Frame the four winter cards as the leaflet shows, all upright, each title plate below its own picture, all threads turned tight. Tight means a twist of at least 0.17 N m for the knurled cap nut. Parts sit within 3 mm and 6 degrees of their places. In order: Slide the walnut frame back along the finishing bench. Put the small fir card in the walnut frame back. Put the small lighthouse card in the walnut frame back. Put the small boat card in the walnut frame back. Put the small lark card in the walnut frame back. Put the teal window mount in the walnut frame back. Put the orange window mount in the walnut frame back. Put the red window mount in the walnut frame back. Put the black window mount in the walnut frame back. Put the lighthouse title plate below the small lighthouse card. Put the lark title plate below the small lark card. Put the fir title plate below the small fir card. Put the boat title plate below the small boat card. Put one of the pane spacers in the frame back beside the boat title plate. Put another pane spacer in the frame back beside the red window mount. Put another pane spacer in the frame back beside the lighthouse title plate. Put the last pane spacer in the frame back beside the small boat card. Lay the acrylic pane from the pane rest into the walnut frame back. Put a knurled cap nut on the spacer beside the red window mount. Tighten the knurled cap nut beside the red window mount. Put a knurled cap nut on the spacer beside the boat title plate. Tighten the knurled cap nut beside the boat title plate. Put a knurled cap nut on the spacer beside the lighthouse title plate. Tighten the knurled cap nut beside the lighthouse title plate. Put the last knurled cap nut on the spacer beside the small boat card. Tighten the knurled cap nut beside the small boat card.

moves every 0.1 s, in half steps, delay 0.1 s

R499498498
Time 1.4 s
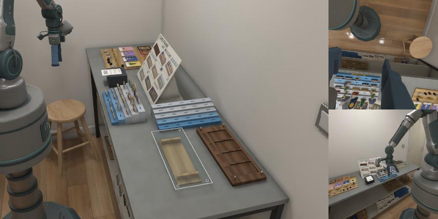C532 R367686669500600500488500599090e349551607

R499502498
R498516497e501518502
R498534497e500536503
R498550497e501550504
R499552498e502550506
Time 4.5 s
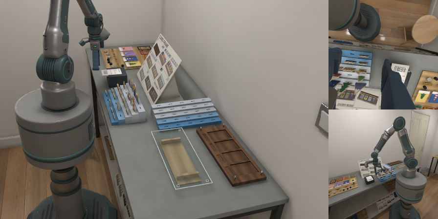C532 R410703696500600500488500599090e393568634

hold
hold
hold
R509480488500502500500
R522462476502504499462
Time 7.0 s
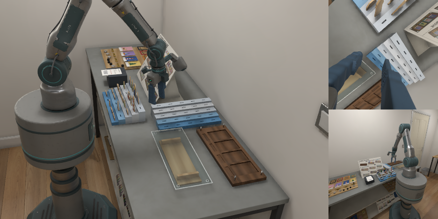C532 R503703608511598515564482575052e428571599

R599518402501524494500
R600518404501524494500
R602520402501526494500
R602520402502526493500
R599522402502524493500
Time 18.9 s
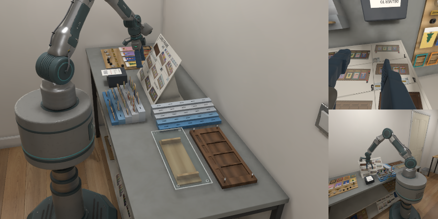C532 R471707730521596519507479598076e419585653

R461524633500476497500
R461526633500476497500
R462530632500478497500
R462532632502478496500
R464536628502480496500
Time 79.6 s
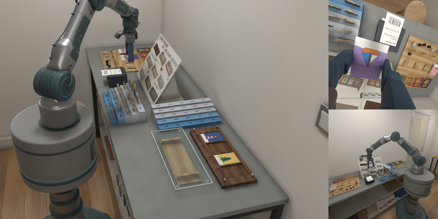C532 R452696721495598518476481595071e422593629

R515470461
R533470425
R548482395
R559498377
R563508374497500500500
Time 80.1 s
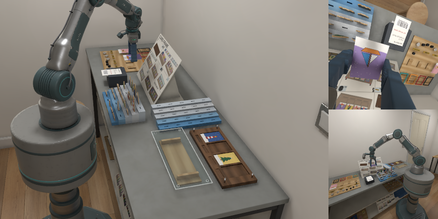C532 R459691708495598519476481595071e423585620

R561516376
R562520377496498498500
R564522376
R568524378
R569524379497500500500
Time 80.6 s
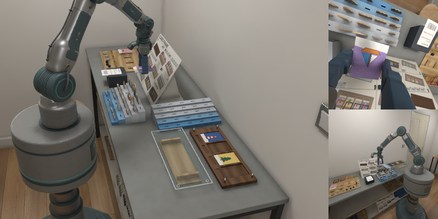C532 R475696677495598518475482595071e429578605

R569524379
R570524381496500498500
R573524381496500498500
R574524383
R576524382
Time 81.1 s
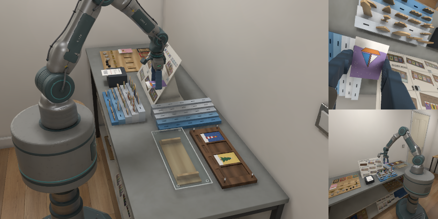C532 R494702647496599516475483595071e437578594

R577522383496500498500
R578522385
R578520385
R580520384
R580518384496498498500
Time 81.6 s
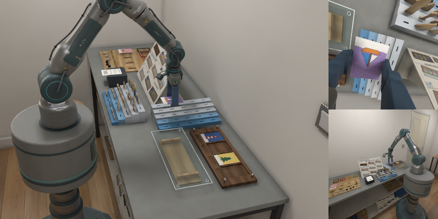C532 R516709616496599515475484596071e452583580

R581518385
R582518387
R582518387
R582518387
R581518385
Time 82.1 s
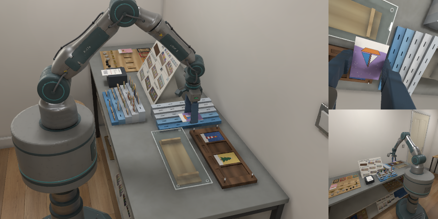C532 R534714590496599514474485595071e463590570

R580518387
R581518388496500498500
R581520388
R581524388
R579528389
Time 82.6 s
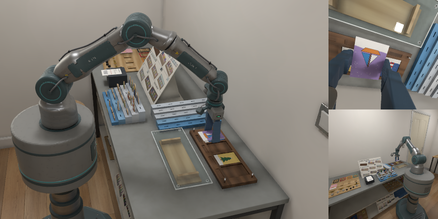C532 R555719562496599513474487596071e476605557

R576530395
R562532410
R548534431498498497500
R532530456
R519524475
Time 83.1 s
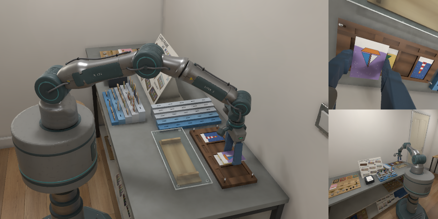C532 R573727537496599512473487596071e487629544

R509516488
R504510495
R500504497
hold
hold
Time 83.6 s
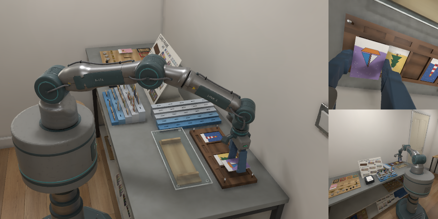C532 R576731533497599512473488595071e489637542

hold
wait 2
R498496504
R498496507
hold
hold
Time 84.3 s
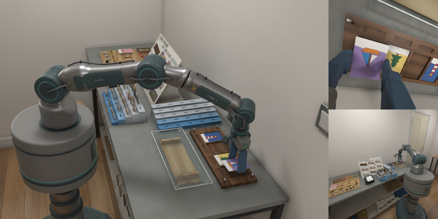C532 R576731533497599512473488595071e489637542

hold
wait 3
R496510501
R496522501
R496528501
R498520501
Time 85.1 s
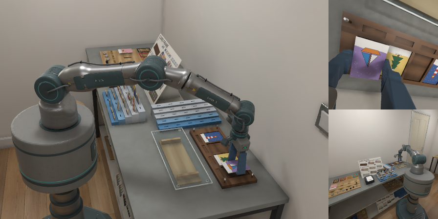C532 R576735533497599512473488595071e489638542

R497514500
R496508501
hold
R497498502
hold
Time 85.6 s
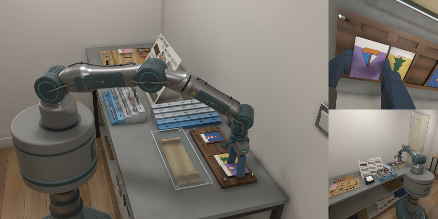C532 R576738533497599511473488596071e489640542

hold
hold
R497498502501500502503
hold
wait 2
R497498500
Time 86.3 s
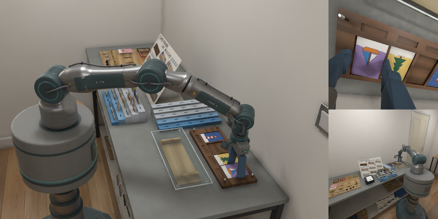C532 R576738533496599512473488596074e490641542

R500498497
R505498496
R505498496
R503488498
R500472500
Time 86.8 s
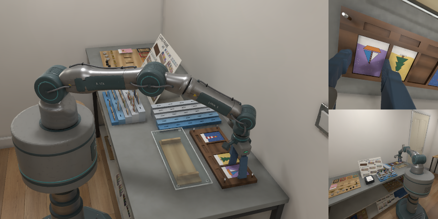C532 R577738532496599512473488596074e490644541

R497460502
R497458502
R496468501
R496478501
R496486501
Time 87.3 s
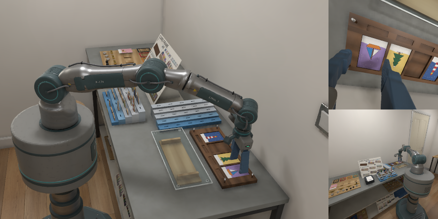C532 R578730532496599512473488596074e489641541

hold
R497496502
hold
hold
R485478504
R472458506
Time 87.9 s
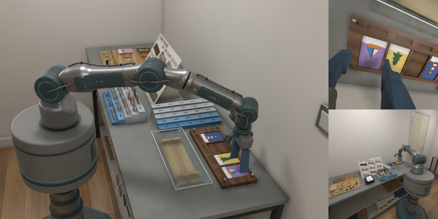C532 R577729532496599512473487595074e489640541

R456444508
R447450510
R452464509
R465480507
R476494505
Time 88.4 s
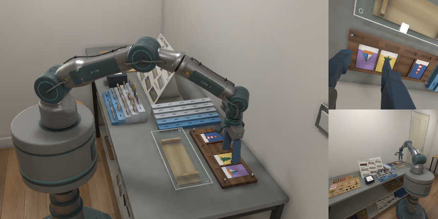C532 R567719534497599512473488596074e483620542

R485500504
R490500503500500500500
hold
hold
hold
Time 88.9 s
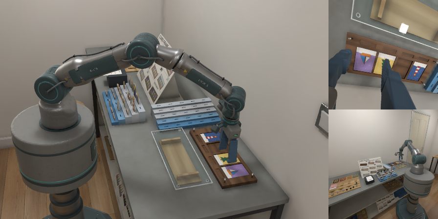C532 R565719534497599512473488595074e481617543

R488482514
R476466528
R456448554
R437444573
R423454591
R416470597
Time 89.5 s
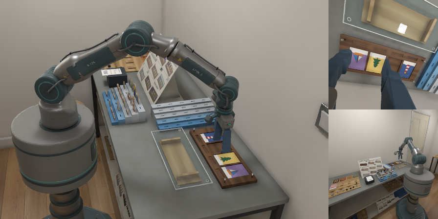C532 R557711543497599512473488596074e474604548

R414482601
R414480601
R414474601
R415468600
R418466597
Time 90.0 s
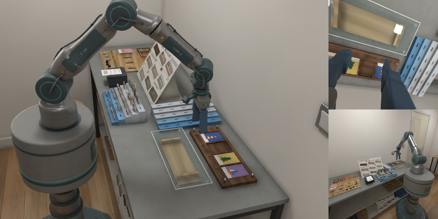C532 R536705568497599512473488596074e460587560

R422470592
R434488578
R446504561
R464514542
R475514527
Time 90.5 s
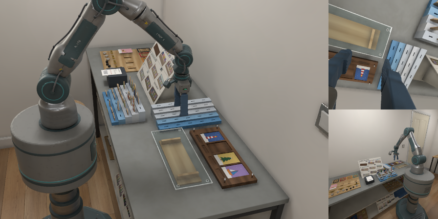C532 R519701589497599511473488596074e447577569

R485510514
R490506510
hold
hold
hold
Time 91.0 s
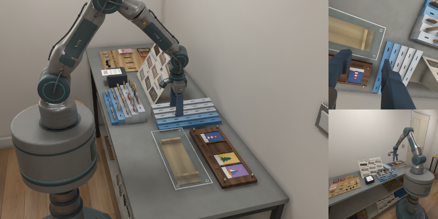C532 R515704593497599512473488595074e447577571

hold
hold
R498498497
R499500496
hold
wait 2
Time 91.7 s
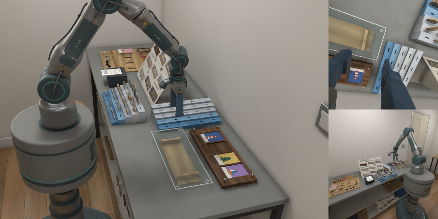C532 R515704593497599512473487595074e447578571

hold
B499504500
B498513500
B496524500
B495533500
B493542500
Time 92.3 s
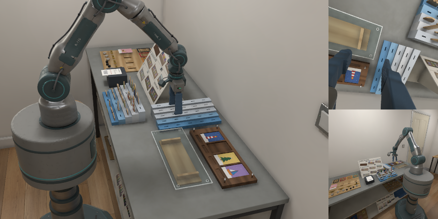C532 R514704598497599512473487595074e446578575

B492550500
B491558501
B490563501
B489568501
B488572500
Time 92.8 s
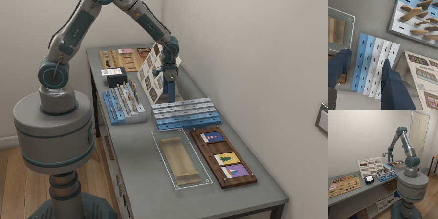C532 R506704626497599512473487595074e439578601

B488574500
B488574500
B489573501
B489570501
B489566501
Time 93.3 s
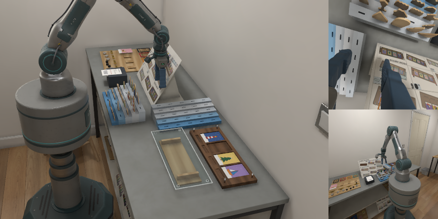C532 R496704662497599512473487595074e429578636

B490561500
B491555500
B493548500
B494539501
B495530500
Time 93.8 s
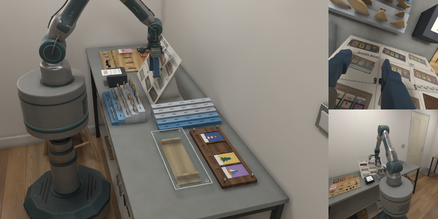C532 R488704689497599512473488595074e420578665

B496519500
R498496497 B498509500
hold
hold
hold
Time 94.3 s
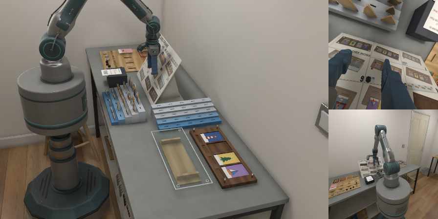C532 R486704696497599512473488595074e418578674

hold
R492486516
R483476538500500500503
R471478575
R460490606
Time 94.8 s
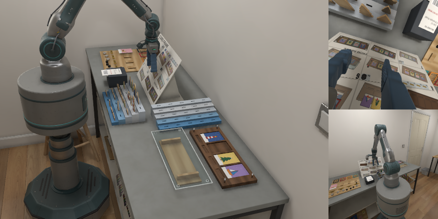C532 R484701701497599512473488595074e416577675

R453508624
R453518626503502500500
R455526625
R455526625
R455528625
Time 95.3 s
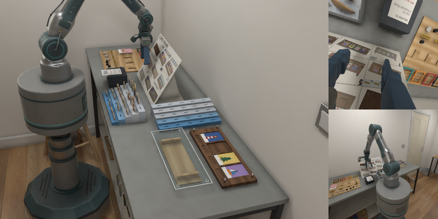C532 R473705731497599512473487596077e413577688

R453530624504500502500
R455528625506502501500
R455526625
R455522625
R456522627504500499500
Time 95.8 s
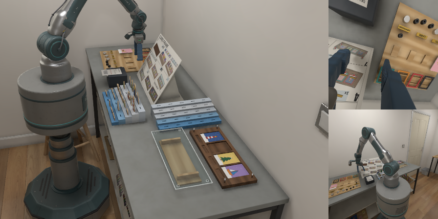C532 R462713763496599513474486596077e412584705

R457518628
R457514628506500501500
R459510627
R460510629506502501500
R458508630
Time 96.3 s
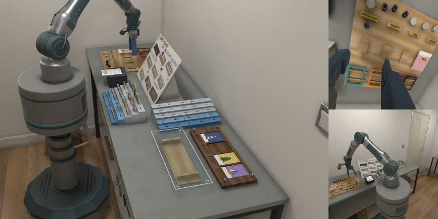C532 R451717796496599515475484595077e409594723

R458508630
R458508630
R460512629
R460518626506502501500
R464524621
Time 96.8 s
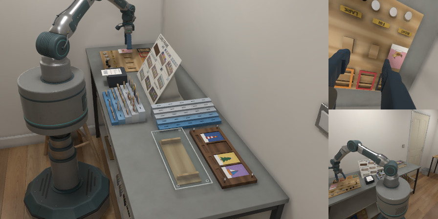C532 R440720828496599516475484596077e404611741

R469528601
R475532577
R484530548
R491524527
R497514515
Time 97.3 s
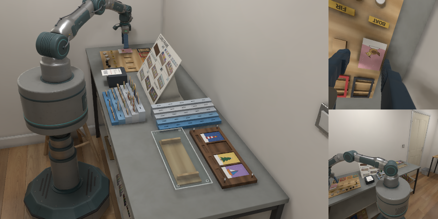C532 R433728849496598517476482595077e401634753

R498508507
R497504502
hold
hold
hold
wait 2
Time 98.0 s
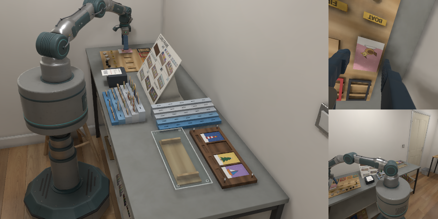C532 R433730851496598518476481595077e401639755

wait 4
R498494497
hold
hold
hold
R498512494
R500526493
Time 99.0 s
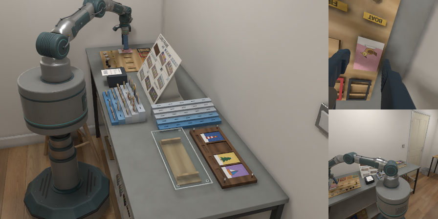C532 R433731851496598518476481595077e401639755

R500532493
R499524496
R498518497
R498514497
R499510496
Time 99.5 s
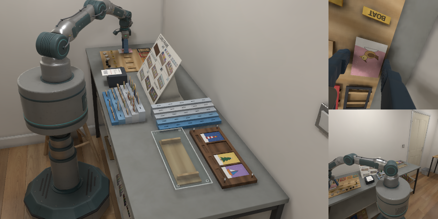C532 R433737850496598518476481595077e402642755

R500504493
hold
R499498496
R498498497
R498498497500500500492
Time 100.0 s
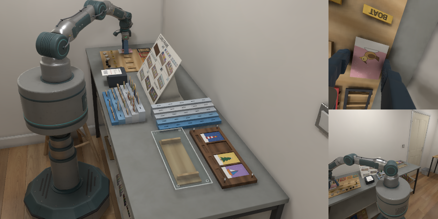C532 R433739850496598518476481595077e402642755

hold
hold
hold
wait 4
R498480497
R498466497
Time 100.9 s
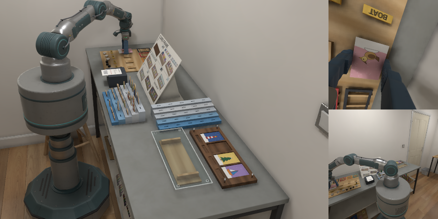C532 R433739850496598518476481595071e402642755

R499458498
R498466497
R499474498
R498482497
hold
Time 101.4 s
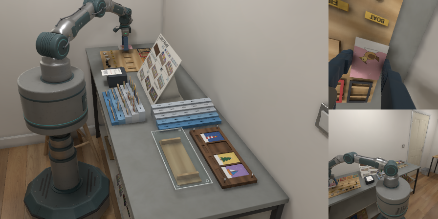C532 R433731850496598518476481595071e401638754

hold
hold
hold
B501494500
B503483500
B505469500
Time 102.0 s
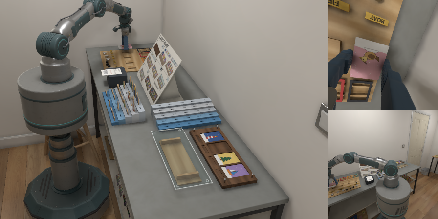C532 R433731849496598518476482595071e402637754

B507458501
B509448501
B510440501
B511434500
B511431500
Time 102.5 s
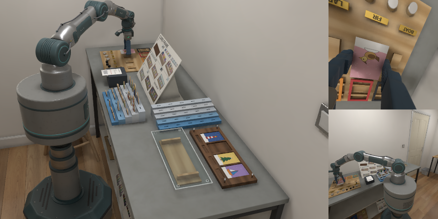C532 R440731825495598518476481595071e408637733

B511432501
B511435501
B510441500
B509449500
B507459500
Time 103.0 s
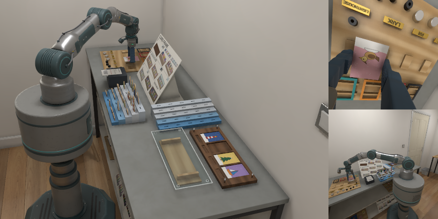C532 R449731794495598518476481595071e417638701

B505471501
B502484500
hold
hold
hold
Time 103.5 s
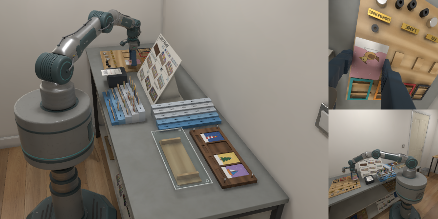C532 R452731784495598518476481595071e420638688

hold
hold
hold
hold
R497476490
R495452476
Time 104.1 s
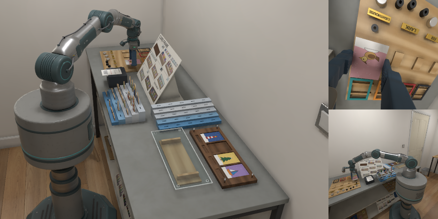C532 R452731784495598518476481595071e420637688

R492422450
R491412422
R497412397
R500424382497498500500
R507440374
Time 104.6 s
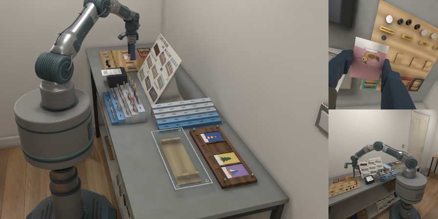C532 R451714770496598519476480595071e419612678

R513450372496500501500
R521458369496500501500
R525464368
R529470367
R534476366496500501500
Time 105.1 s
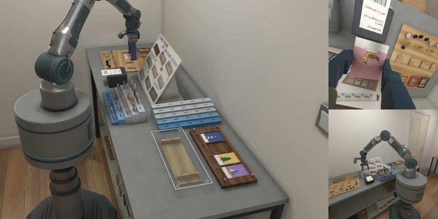C532 R455702739496598518475482595071e417588657

R539482367
R542486367
R545490368496498498500
R549492370
R551496373
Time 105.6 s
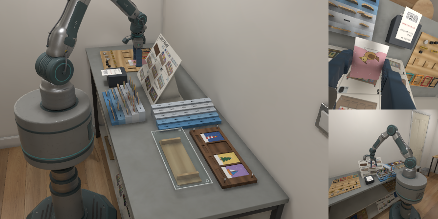C532 R466698706496598517475483595071e418577638

R554498373496500501500
R557500374
R563504374
R564506376
R565508378
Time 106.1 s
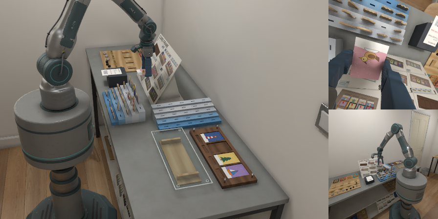C532 R480698675496599516474484595071e422573624

R569510379
R573512381496498498500
R574514383
R576516385
R578518385
